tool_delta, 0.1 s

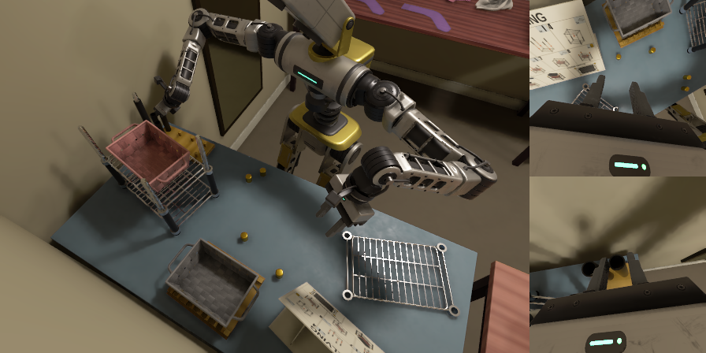R -458 851 930, -63 70 33, 46 -1 89, 33. L 135 657 313, -39 91 -14, -33 1 94, 44. Base. Camera 986, -2 82 57, 100 2 0

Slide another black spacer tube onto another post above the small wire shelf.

R500500500500500500487 L500500500 B500500500
